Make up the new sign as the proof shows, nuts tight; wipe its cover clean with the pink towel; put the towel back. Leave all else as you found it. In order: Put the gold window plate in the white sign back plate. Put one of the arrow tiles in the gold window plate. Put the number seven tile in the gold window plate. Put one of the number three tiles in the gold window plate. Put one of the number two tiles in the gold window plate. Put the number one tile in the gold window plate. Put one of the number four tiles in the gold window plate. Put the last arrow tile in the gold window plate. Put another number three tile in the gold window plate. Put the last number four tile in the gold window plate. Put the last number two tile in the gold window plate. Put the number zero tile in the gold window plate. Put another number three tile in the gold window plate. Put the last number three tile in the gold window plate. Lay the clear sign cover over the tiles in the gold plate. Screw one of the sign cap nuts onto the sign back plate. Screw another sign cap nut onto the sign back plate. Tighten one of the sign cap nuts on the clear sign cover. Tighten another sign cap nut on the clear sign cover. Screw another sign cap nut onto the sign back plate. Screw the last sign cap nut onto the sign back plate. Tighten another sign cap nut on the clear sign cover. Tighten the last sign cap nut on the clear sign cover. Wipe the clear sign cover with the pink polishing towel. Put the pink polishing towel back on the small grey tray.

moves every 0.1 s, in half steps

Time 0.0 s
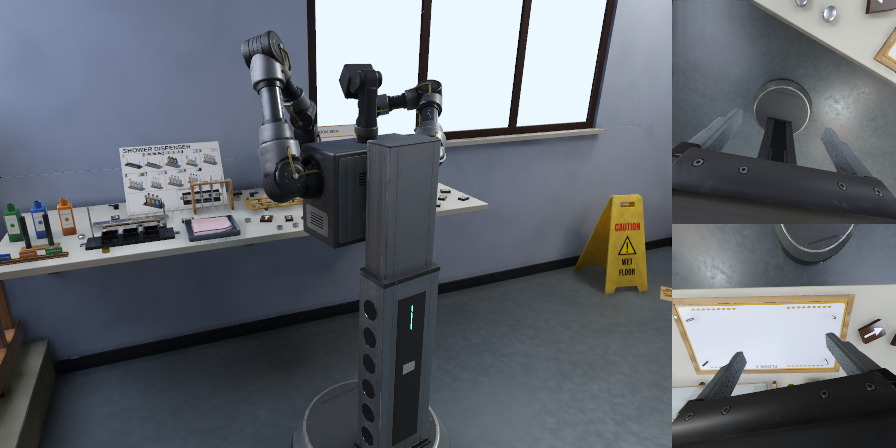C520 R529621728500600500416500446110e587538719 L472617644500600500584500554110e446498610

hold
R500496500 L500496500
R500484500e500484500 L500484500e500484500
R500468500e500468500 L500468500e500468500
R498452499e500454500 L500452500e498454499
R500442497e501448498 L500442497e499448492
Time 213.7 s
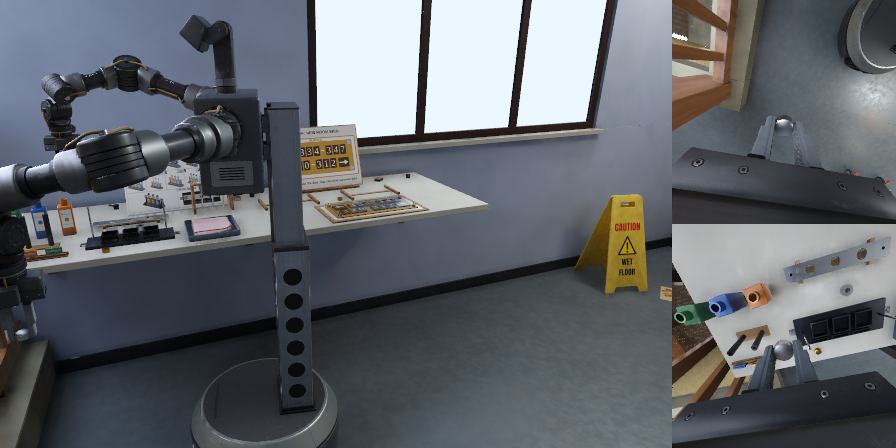C520 R260597666500600499594500533025e312515698 L336632459500600500591500542025e393544465

hold
hold
B500500495
B500500483
B500500470
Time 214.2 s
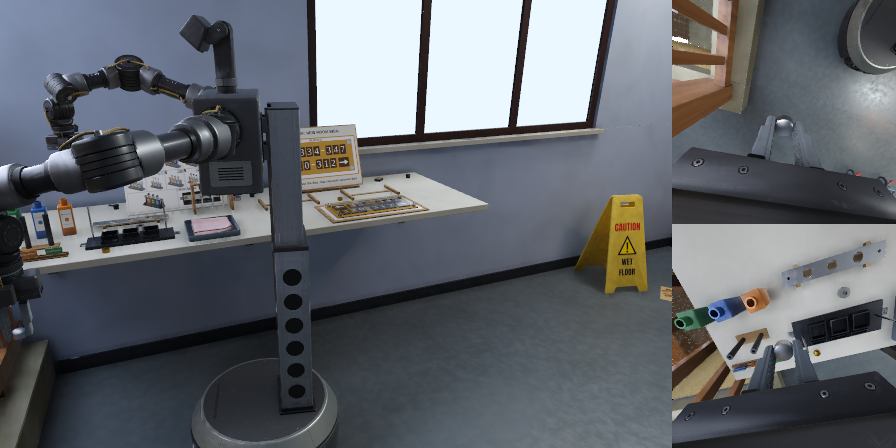C520 R261597671500600500595500530025e314515700 L331633462499600500592501539025e391544466

L496498505 B500500469
R499502507 B500500480
R500500500 L502498501 B497500494
B491500500
R505496491502500501500 B484500502
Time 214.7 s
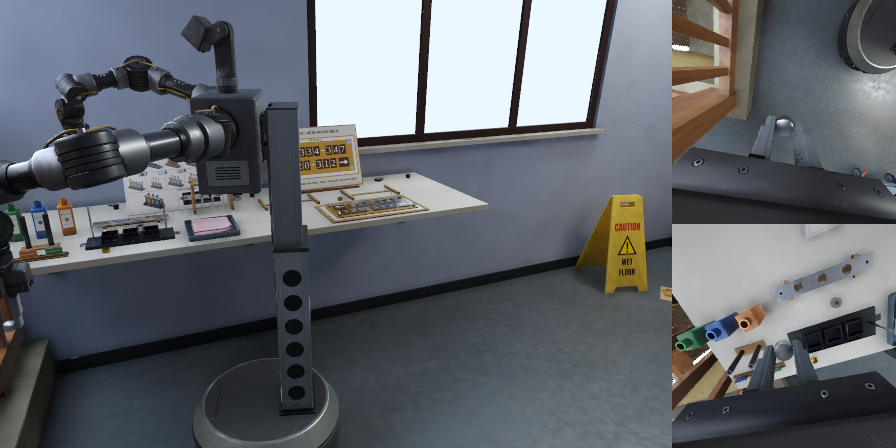C520 R265598679501600499597500526025e320515707 L325633467500600500594500535025e382544468

B476500501
B468500501
B461500500
B455500500
B448500500
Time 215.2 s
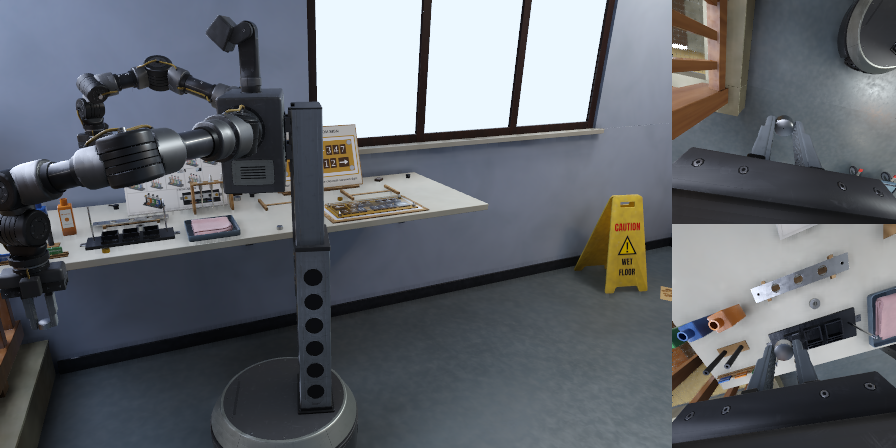C520 R282598681500600499597500526025e337515708 L342632469500600500594500535025e400544469

B442500500
B437500500
B435500500
B430500501
B427500501
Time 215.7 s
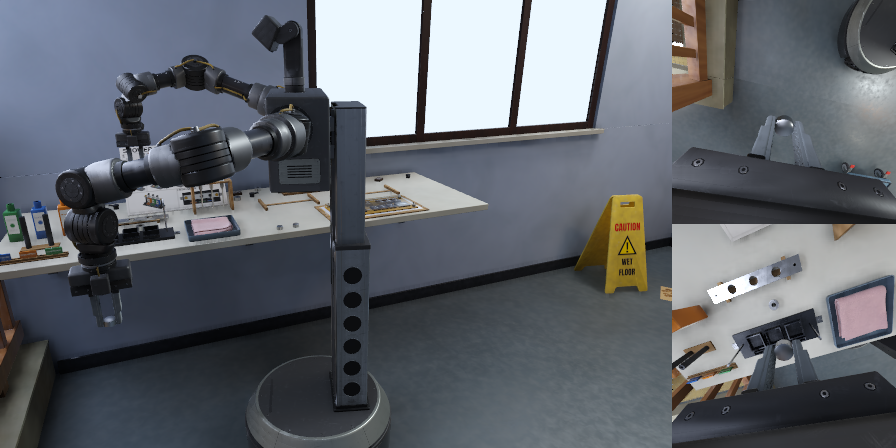C520 R318598683500600499597500526025e369515710 L378632471500600500594500535025e432544472

B426500501
B424500500
B425500500
B424500500
B426500501
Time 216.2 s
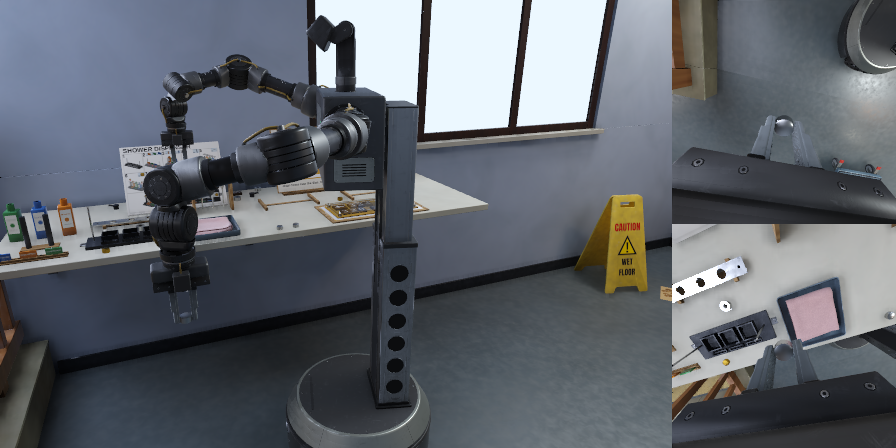C520 R353598685500600499597500526025e408515713 L414632473500600500594501535025e471544475

L500500500 B428500501
B431500501
B435500500
B438500500
B443500500
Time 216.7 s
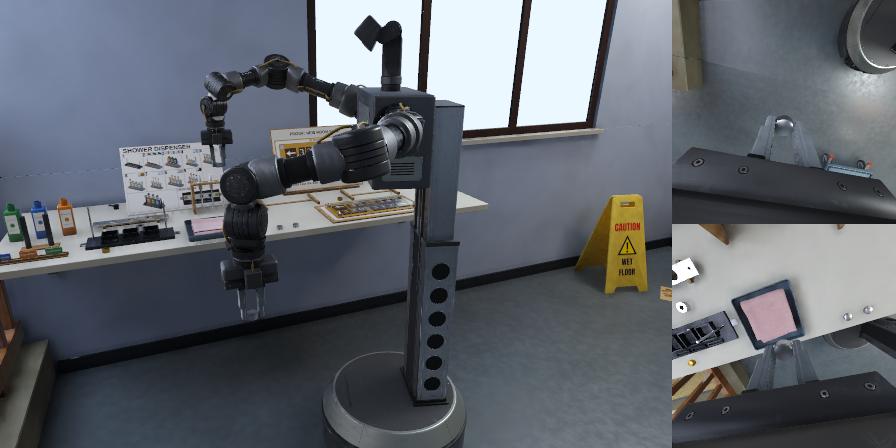C520 R391598688500600499596500526025e442515716 L452632476499600500594501535025e506544477

B450500500
B456500500
B462500500
B470500501
B477500501
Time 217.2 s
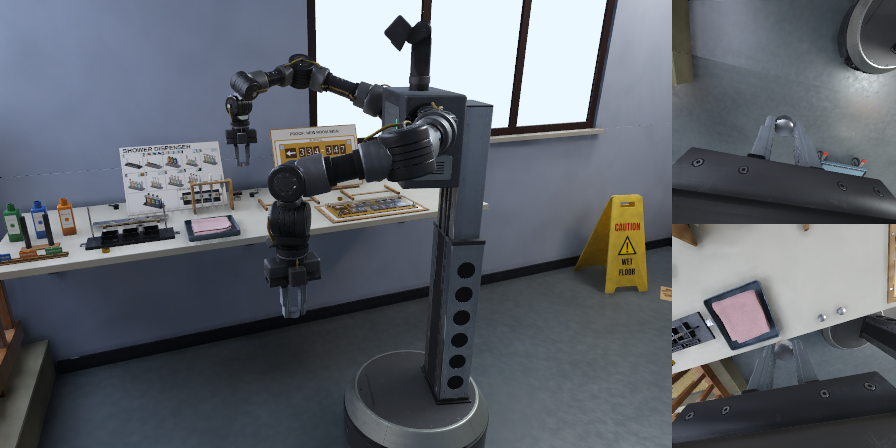C520 R410597689500600499596501526025e464515717 L471632477499600500593501535025e528544479

B484500500
B492500500
B498500496
B500500488
B500500476
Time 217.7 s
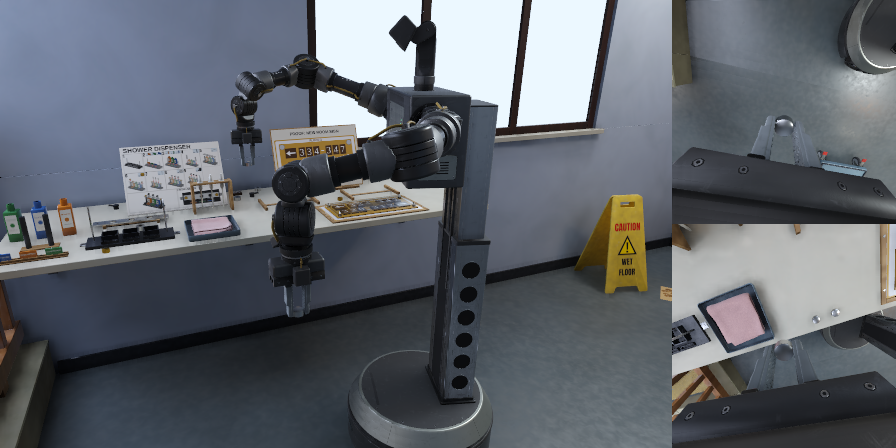C520 R415598692500600500597500524025e469515719 L472633479500600500594500534025e531544480

R502500504 L499498504 B500500464
L501496506 B501500453
R502498507 B500500444
R499500504 L498498503 B500500435
B500500428
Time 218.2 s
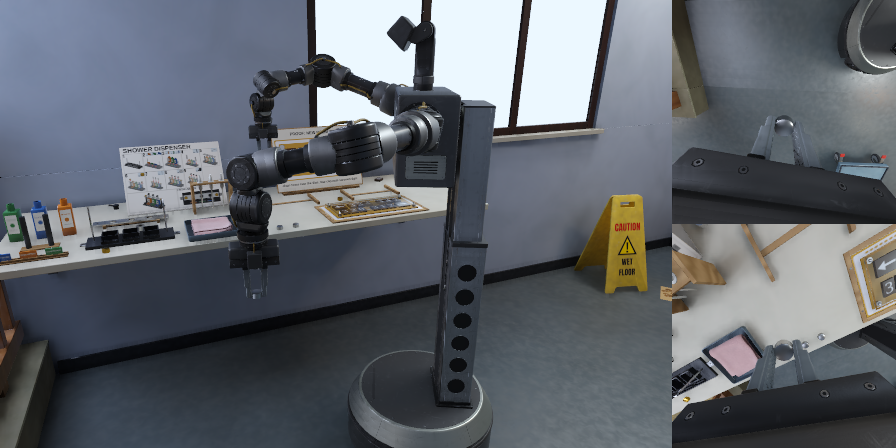C520 R429597723500600500600500506025e486515736 L444632503500600500599500515025e505544490

R502500501 L499500502 B500500423
R502500504 B500500420
B500500417
L502498501 B500500417
B500500418
